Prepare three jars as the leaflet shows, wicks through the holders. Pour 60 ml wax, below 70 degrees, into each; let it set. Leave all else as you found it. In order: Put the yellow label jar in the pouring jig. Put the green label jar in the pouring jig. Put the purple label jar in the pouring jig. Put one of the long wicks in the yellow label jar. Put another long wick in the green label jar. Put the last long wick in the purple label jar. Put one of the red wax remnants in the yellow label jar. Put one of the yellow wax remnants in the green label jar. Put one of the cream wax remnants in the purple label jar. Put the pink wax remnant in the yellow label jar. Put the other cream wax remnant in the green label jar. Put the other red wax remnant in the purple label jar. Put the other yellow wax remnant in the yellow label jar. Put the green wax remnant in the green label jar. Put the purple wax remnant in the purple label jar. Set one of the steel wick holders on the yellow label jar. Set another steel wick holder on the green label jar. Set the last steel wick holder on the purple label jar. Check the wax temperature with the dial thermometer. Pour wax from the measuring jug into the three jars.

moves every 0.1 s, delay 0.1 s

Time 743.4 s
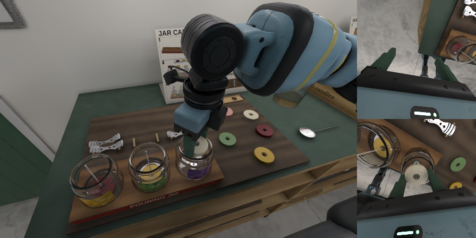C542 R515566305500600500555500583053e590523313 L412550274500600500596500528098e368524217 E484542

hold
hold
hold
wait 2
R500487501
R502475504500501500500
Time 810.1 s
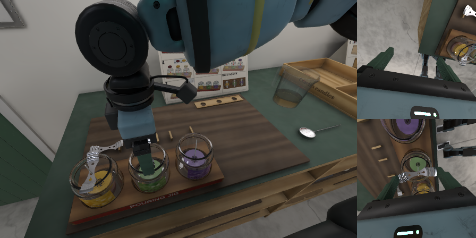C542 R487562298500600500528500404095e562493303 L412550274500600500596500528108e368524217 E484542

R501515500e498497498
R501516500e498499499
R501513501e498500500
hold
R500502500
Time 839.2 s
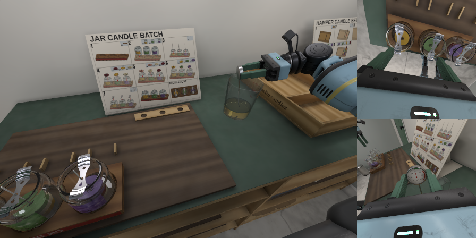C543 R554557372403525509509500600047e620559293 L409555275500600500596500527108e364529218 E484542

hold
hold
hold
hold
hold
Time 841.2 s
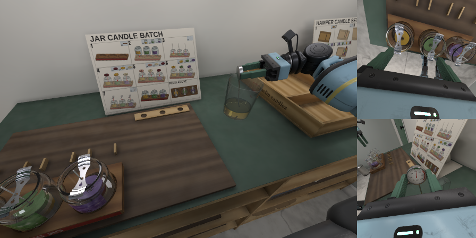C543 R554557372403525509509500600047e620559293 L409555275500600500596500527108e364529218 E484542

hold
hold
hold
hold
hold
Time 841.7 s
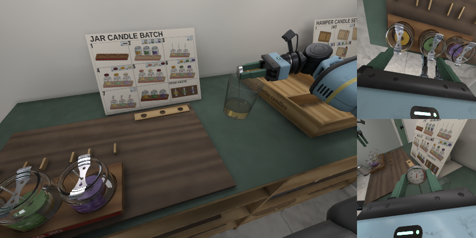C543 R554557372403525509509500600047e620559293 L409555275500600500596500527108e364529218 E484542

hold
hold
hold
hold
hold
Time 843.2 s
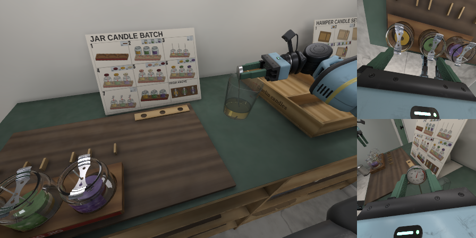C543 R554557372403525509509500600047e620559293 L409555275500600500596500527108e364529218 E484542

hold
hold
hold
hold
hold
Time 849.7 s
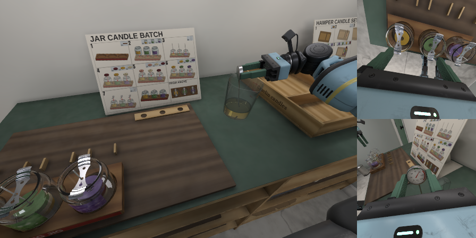C543 R554557372403525509509500600047e620559293 L409555275500600500596500527108e364529218 E484542

hold
hold
hold
hold
hold
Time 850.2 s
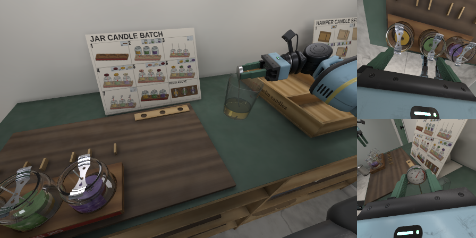C543 R554557372403525509509500600047e620559293 L409555275500600500596500527108e364529218 E484542

hold
hold
hold
hold
hold
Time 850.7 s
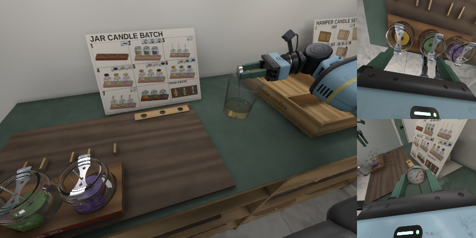C543 R554557372403525509509500600047e620559293 L409555275500600500596500527108e364529218 E484542

hold
hold
hold
hold
hold
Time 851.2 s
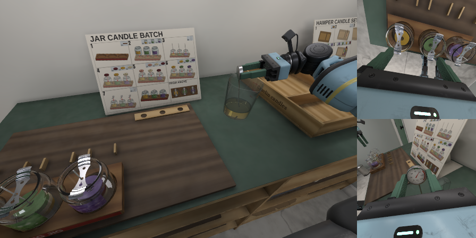C543 R554557372403525509509500600047e620559293 L409555275500600500596500527108e364529218 E484542

hold
hold
hold
hold
hold
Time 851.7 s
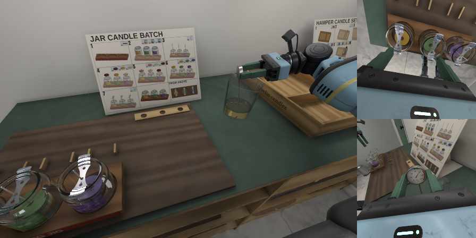C543 R554557372403525509509500600047e620559293 L409555275500600500596500527108e364529218 E484542

hold
hold
hold
hold
hold
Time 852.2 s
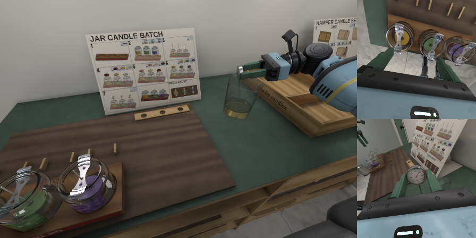C543 R554557372403525509509500600047e620559293 L409555275500600500596500527108e364529218 E484542

hold
hold
hold
hold
hold
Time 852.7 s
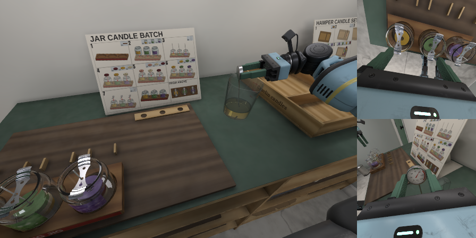C543 R554557372403525509509500600047e620559293 L409555275500600500596500527108e364529218 E484542

hold
hold
hold
hold
hold
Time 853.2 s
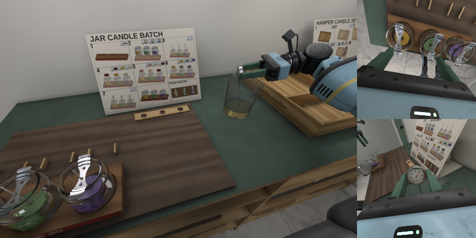C543 R554557372403525509509500600047e620559293 L409555275500600500596500527108e364529218 E484542

hold
hold
hold
hold
hold
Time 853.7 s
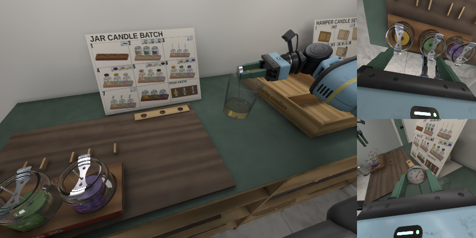C543 R554557372403525509509500600047e620559293 L409555275500600500596500527108e364529218 E484542

hold
hold
hold
hold
hold
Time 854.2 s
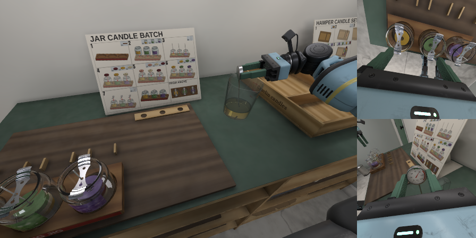C543 R554557372403525509509500600047e620559293 L409555275500600500596500527108e364529218 E484542

hold
hold
hold
hold
hold
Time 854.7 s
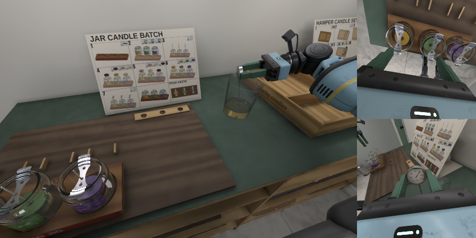C543 R554557372403525509509500600047e620559293 L409555275500600500596500527108e364529218 E484542

hold
hold
hold
hold
hold
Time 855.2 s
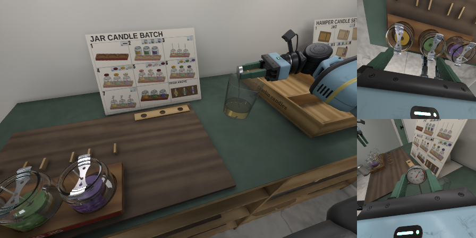C543 R554557372403525509509500600047e620559293 L409555275500600500596500527108e364529218 E484542

hold
hold
hold
hold
hold
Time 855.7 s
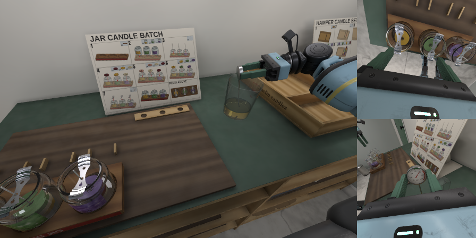C543 R554557372403525509509500600047e620559293 L409555275500600500596500527108e364529218 E484542

hold
hold
hold
hold
hold
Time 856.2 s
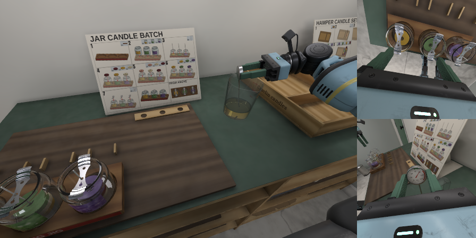C543 R554557372403525509509500600047e620559293 L409555275500600500596500527108e364529218 E484542

hold
hold
hold
hold
hold
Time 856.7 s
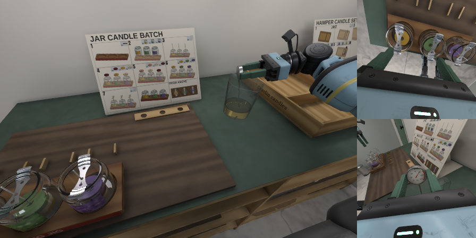C543 R554557372403525509509500600047e620559293 L409555275500600500596500527108e364529218 E484542

hold
hold
hold
hold
hold
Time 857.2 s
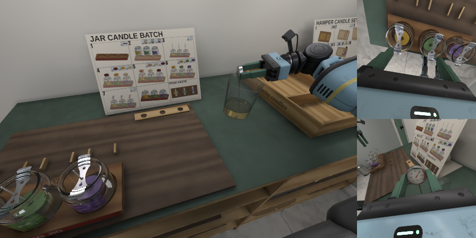C543 R554557372403525509509500600047e620559293 L409555275500600500596500527108e364529218 E484542

hold
hold
hold
hold
hold
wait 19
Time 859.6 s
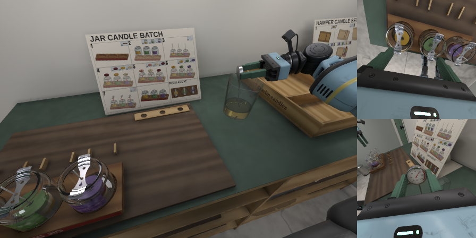C543 R554557372403525509509500600047e620559293 L409555275500600500596500527108e364529218 E484542

hold
hold
hold
hold
hold
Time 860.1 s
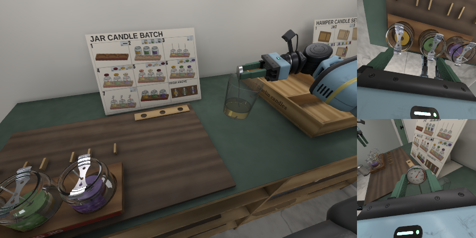C543 R554557372403525509509500600047e620559293 L409555275500600500596500527108e364529218 E484542

hold
hold
hold
hold
hold
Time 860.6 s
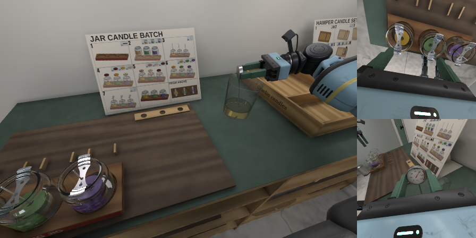C543 R554557372403525509509500600047e620559293 L409555275500600500596500527108e364529218 E484542

hold
hold
hold
hold
hold
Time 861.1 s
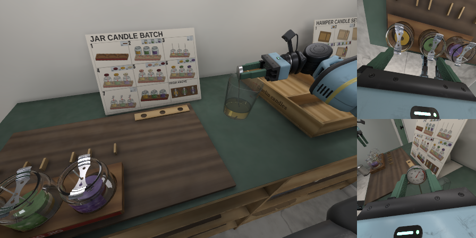C543 R554557372403525509509500600047e620559293 L409555275500600500596500527108e364529218 E484542

hold
hold
hold
hold
hold
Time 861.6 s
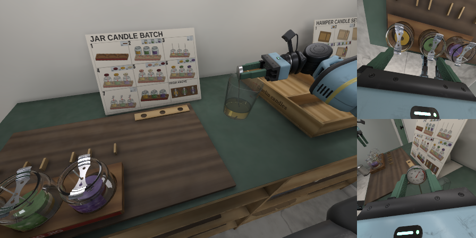C543 R554557372403525509509500600047e620559293 L409555275500600500596500527108e364529218 E484542

hold
hold
hold
hold
hold
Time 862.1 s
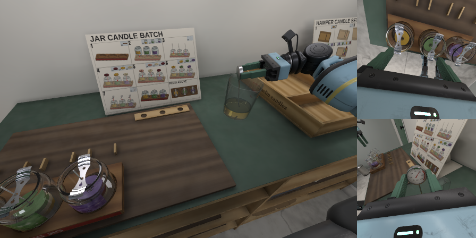C543 R554557372403525509509500600047e620559293 L409555275500600500596500527108e364529218 E484542

hold
hold
hold
hold
hold
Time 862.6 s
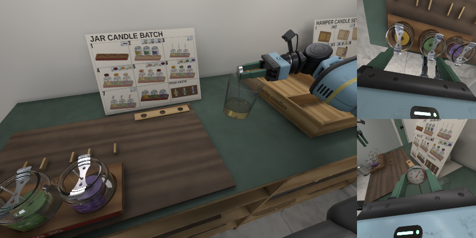C543 R554557372403525509509500600047e620559293 L409555275500600500596500527108e364529218 E484542

hold
hold
hold
hold
hold
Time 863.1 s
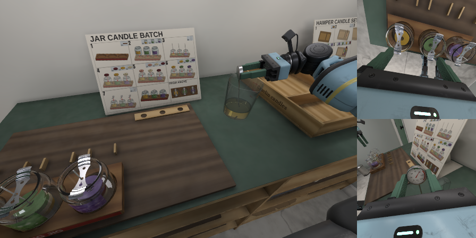C543 R554557372403525509509500600047e620559293 L409555275500600500596500527108e364529218 E484542

hold
hold
hold
hold
hold
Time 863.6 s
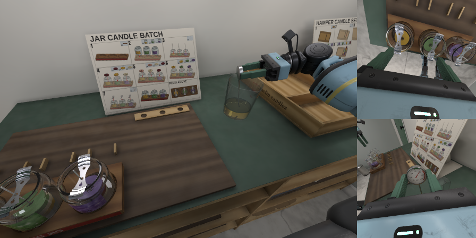C543 R554557372403525509509500600047e620559293 L409555275500600500596500527108e364529218 E484542

hold
hold
hold
hold
hold
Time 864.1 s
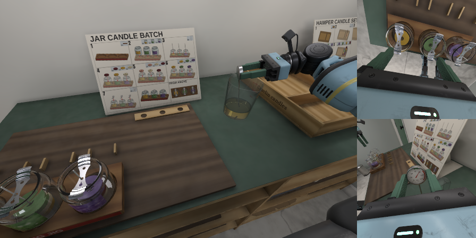C543 R554557372403525509509500600047e620559293 L409555275500600500596500527108e364529218 E484542

hold
hold
hold
hold
hold
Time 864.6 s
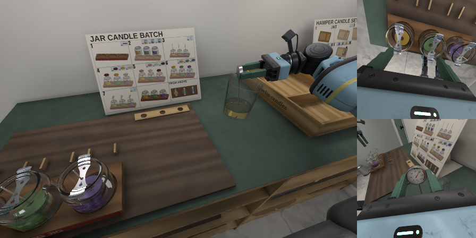C543 R554557372403525509509500600047e620559293 L409555275500600500596500527108e364529218 E484542

hold
hold
hold
hold
hold
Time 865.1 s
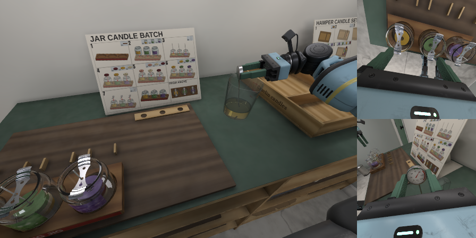C543 R554557372403525509509500600047e620559293 L409555275500600500596500527108e364529218 E484542

hold
hold
hold
hold
hold
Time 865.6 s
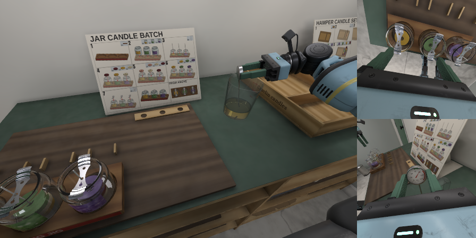C543 R554557372403525509509500600047e620559293 L409555275500600500596500527108e364529218 E484542

hold
hold
hold
hold
hold
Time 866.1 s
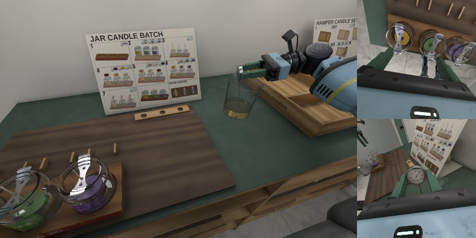C543 R554557372403525509509500600047e620559293 L409555275500600500596500527108e364529218 E484542

hold
hold
hold
hold
hold
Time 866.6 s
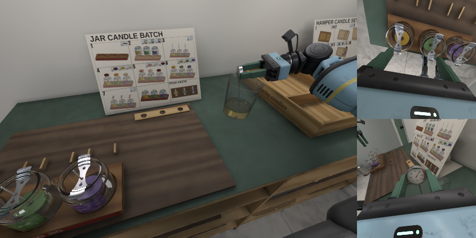C543 R554557372403525509509500600047e620559293 L409555275500600500596500527108e364529218 E484542

hold
hold
hold
hold
hold
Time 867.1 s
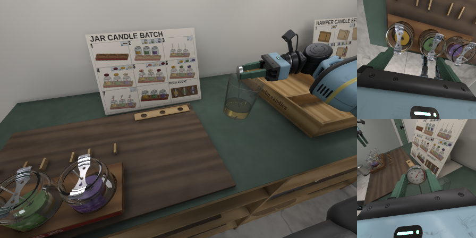C543 R554557372403525509509500600047e620559293 L409555275500600500596500527108e364529218 E484542

hold
hold
hold
hold
hold
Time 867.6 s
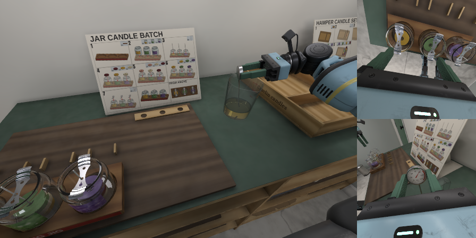C543 R554557372403525509509500600047e620559293 L409555275500600500596500527108e364529218 E484542

hold
hold
hold
hold
hold
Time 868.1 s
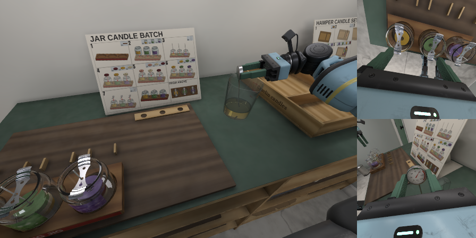C543 R554557372403525509509500600047e620559293 L409555275500600500596500527108e364529218 E484542

hold
hold
hold
hold
hold
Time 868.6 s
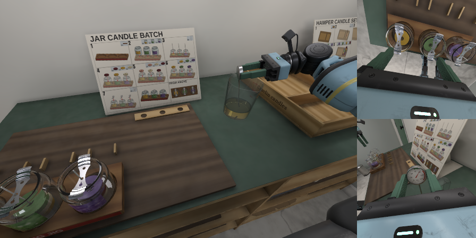C543 R554557372403525509509500600047e620559293 L409555275500600500596500527108e364529218 E484542

hold
hold
hold
hold
hold
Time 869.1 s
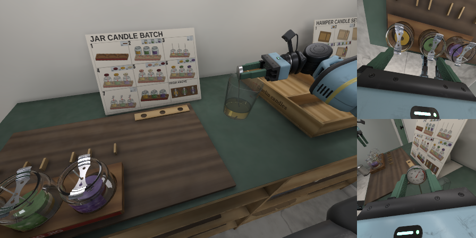C543 R554557372403525509509500600047e620559293 L409555275500600500596500527108e364529218 E484542

hold
hold
hold
hold
hold
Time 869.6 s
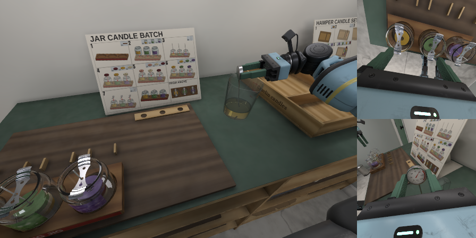C543 R554557372403525509509500600047e620559293 L409555275500600500596500527108e364529218 E484542

hold
hold
hold
hold
hold
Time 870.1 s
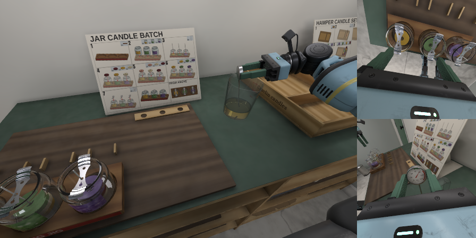C543 R554557372403525509509500600047e620559293 L409555275500600500596500527108e364529218 E484542

hold
hold
hold
hold
hold
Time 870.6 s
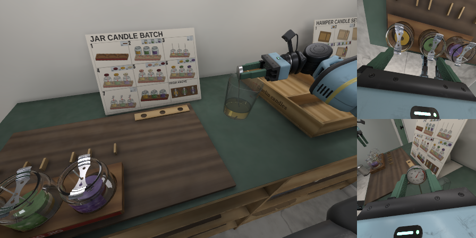C543 R554557372403525509509500600047e620559293 L409555275500600500596500527108e364529218 E484542

hold
hold
hold
hold
hold
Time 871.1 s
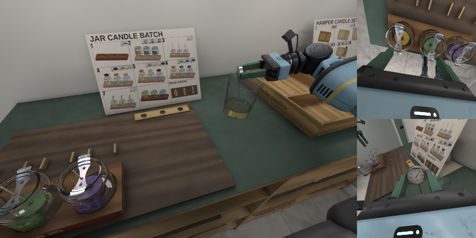C543 R554557372403525509509500600047e620559293 L409555275500600500596500527108e364529218 E484542

hold
hold
hold
hold
hold
